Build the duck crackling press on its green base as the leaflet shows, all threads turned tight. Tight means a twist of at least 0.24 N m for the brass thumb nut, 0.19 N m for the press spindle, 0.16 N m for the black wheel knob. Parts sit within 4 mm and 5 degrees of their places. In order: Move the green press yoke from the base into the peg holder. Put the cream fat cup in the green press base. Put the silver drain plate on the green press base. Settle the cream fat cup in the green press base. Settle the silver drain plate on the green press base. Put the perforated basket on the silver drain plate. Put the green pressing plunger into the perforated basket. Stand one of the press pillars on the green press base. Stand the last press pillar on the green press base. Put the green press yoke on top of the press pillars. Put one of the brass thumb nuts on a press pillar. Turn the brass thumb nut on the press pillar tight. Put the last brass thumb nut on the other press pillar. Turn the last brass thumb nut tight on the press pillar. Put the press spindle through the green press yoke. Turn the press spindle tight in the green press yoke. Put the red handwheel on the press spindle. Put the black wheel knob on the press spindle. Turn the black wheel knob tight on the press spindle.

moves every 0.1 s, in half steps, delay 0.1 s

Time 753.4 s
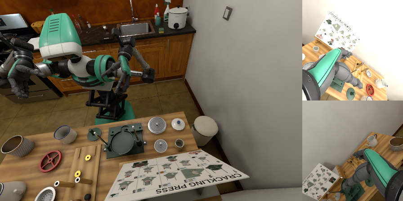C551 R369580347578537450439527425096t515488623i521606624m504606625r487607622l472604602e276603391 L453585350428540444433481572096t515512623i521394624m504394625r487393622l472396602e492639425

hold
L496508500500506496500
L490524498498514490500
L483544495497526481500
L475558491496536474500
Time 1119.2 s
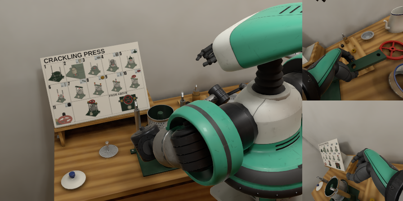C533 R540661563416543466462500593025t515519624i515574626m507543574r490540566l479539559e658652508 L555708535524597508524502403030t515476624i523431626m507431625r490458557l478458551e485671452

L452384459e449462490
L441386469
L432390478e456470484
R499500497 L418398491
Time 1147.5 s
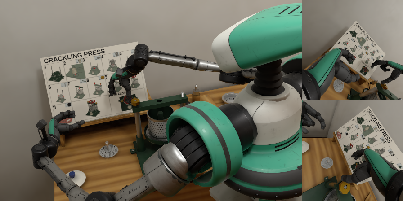C533 R457676530499600500420500560073t526509625i524596625m506596626r490540566l479539560e562646513 L416679503573514566567500426053t514487625i523420626m506419626r490460566l479461560e457674394

R533504486t485486498
R522502473t491482497
R507500467t498484497
R496500470t504492499
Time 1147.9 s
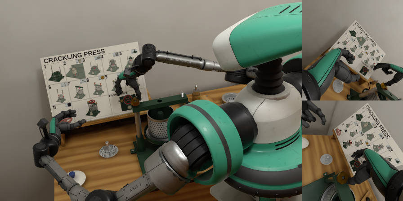C533 R464677530500600500419500559081t505501624i524596625m506596626r490540566l479539560e567649517 L417679504574514566567500426053t514487625i523420626m506419626r490460566l479461560e457674394

R485500478t507496500
R478502486t508502502
R473500494t509506502e477482487
R475500504t507508502e480476491
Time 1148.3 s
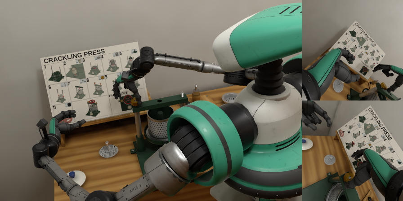C533 R461677525500600500419500559091t510490623i524596625m506596626r490540566l479539560e565649515 L416679503574514566567500426053t514487625i523420626m506419626r490460566l479461560e457674394

R478498515t506511502e483476493
R484500525t502512502e489480496
R491498532t499511502e496482503
R505500532t495509501e506486510
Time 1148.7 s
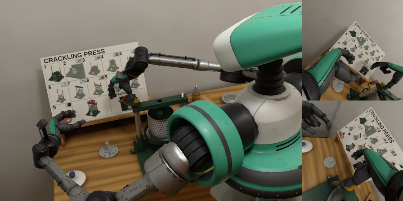C533 R457677526500600500419500559087t521494624i524596625m506596626r490540566l479539560e561644513 L416679503573514566567501426053t514487625i523420626m506419626r490460566l479461560e457674394

R517500530t492506501e518492517
R527500525t489502500e527496522
R534502512t487497500e530502524
R534502501t488491499
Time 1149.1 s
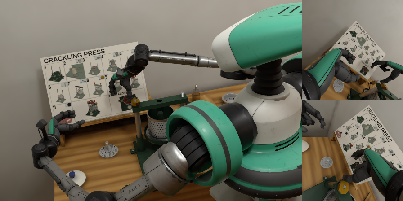C533 R458677531500600500420500559072t522510626i524596625m506596626r490540566l479539560e563642515 L416679503573514566567500426053t514487625i523420626m506419626r490460566l479461560e457674394

R530502487t490484498
R521500475t495481497
R509500468t501482497
R495500468t505486498
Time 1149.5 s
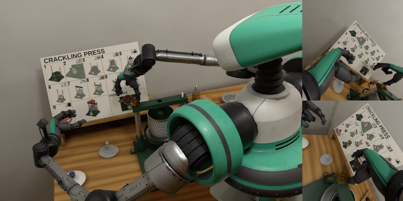C533 R464677530500600500419500559078t506504624i524596625m506596626r490540566l479539560e569643519 L416679504574514566567500426053t514487625i523420626m506419626r490460566l479461560e457674394

R485500473t508492499
R479500484t506497500
R475498495t505503501
R475500504t502507502
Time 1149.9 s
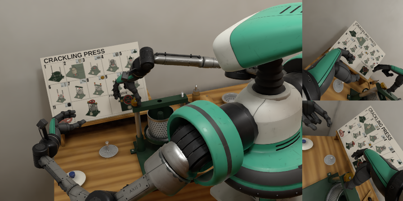C533 R461677525500600500419500559092t513489622i524596625m506596626r490540566l479539560e566643517 L416679503573514566567500426053t514487625i523420626m506419626r490460566l479461560e457674394

R479498513t502509502e481486489
R485498523t500510502e489482496
R493500533t498511502e499484502
R504500534t494511502e508490507
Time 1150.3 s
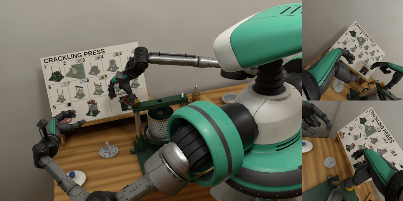C533 R457677526500600500419500559090t520492623i524596625m506596626r490540566l479539560e562641514 L416679503573514566567501426053t514487625i523420626m506419626r490460566l479461560e457674394

R518500533t490510502e517494514
R528502527
R535506520t486502500
R536508509t483494499
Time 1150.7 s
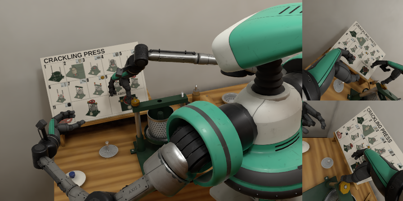C533 R457676530500600500420500560074t528508626i524596625m506596626r490540566l479539560e564639516 L416679503573514567567500426053t514487625i523420626m506419626r490460566l479461560e457674394

Rt483487497
R515506497t485480497
R506500494t493481497
Rt503491499
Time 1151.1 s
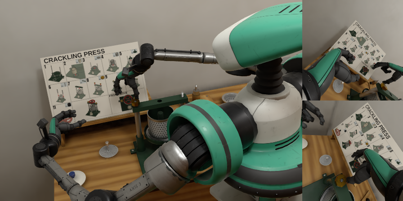C533 R462678532500600500419500559078t507503624i524596625m506596626r490540566l479539560e568640519 L416679504574514566567500426053t514487625i523420626m506419626r490460566l479461560e457674394

R501500498500500500500t508498501
R508500491t509502501
R511500481t510503501
R505500471t510502501
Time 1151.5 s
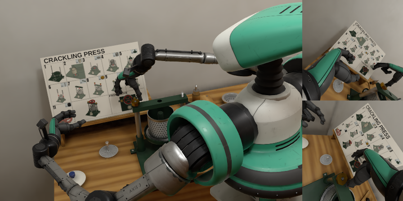C533 R463677531500600500419500559086t508496624i524596625m506596626r490540566l479539560e569641519 L416679503574514566567500426053t514487625i523420626m506419626r490460566l479461560e457674394

R493500468t509502501
R482500471t509503501
R475500479t510504502
R470498492t508507502
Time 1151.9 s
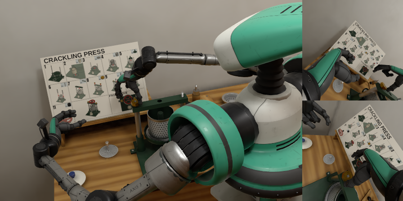C533 R463678526500600500419500559088t514493623i524596625m506596626r490540566l479539560e568641519 L417679503574514566567501426053t514487625i523420626m506419626r490460566l479461560e457674394

R470498504
R478500515t500505501
R487500523t498503500
R496498528t496502500
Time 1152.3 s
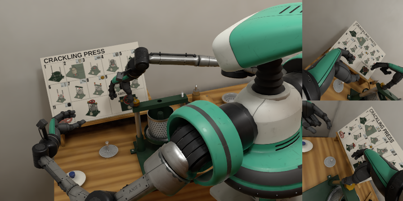C533 R457678526500600500419500559082t522499625i524596625m506596626r490540566l479539560e563640515 L416679503573514566567500426053t514487625i523420626m506419626r490460566l479461560e457674394

R505498528t494500499
R516498525t491500499
R527500522t488497499
R533502514t486493499
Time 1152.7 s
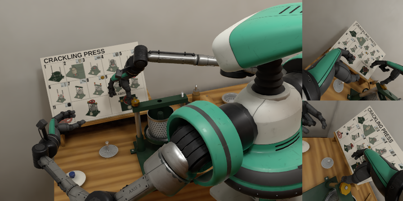C533 R457677530500600500420500559077t526505625i524596625m506596626r490540566l479539560e563640515 L416679503573514566567500426053t514487625i523420626m506419626r490460566l479461560e457674394

R535502499t485488499
R531502485t487482498e526502519
R525500473t493478497
R510500466t500483497
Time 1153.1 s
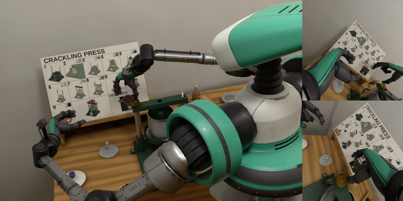C533 R462678532500600500420500560076t508505625i524596625m506596626r490540566l479539560e568641519 L416679504574514566567500426053t514487625i523420626m506419626r490460566l479461560e457674394

R495500468t504492499
R483502477t507503501
R478500486t507507502
R477500496
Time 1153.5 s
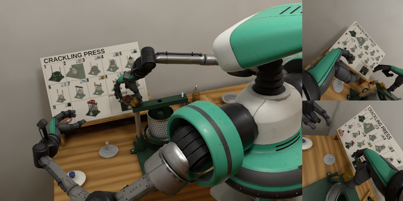C533 R462678525500600500419500559091t510490623i524596625m506596626r490540566l479539560e568641519 L416679503573514566567501426053t514487625i523420626m506419626r490460566l479461560e457674394

R475498504t505509502
R475498516t503510502
R482498524t501512502
R492500530t498512502
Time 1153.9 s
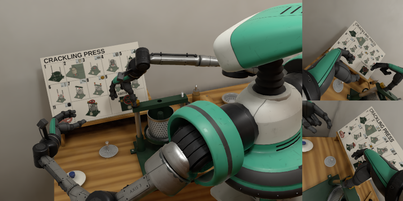C533 R458678525500600500419500559090t518491623i524596625m506596626r490540566l479539560e563640515 L417679503573514566567501426053t514487625i523420626m506419626r490460566l479461560e457674394

R505500535t495510501
R516500532t492507501
R527500525t488503500
R533500511t487496500
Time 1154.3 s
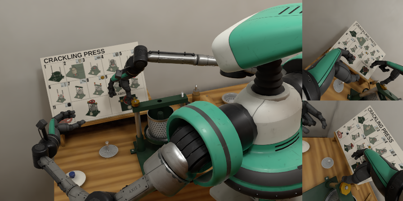C533 R457678530500600500420500560075t524506625i524596625m506596626r490540566l479539560e563640515 L416679503573514566567500426053t514487625i523420626m506419626r490460566l479461560e457674394

R532500500t488490499
R530502487t491484498
R524500474t497482497
R513500464t502484498
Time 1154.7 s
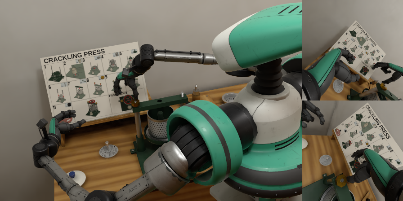C533 R463678532500600500420500559074t507508625i524596625m506596626r490540566l479539560e568641519 L416679504574514566567500426053t514487625i523420626m506419626r490460566l479461560e457675394

R503500463t505488498e502496501
R498500467t506497500
R496500475t505503501
R498502487t504505502
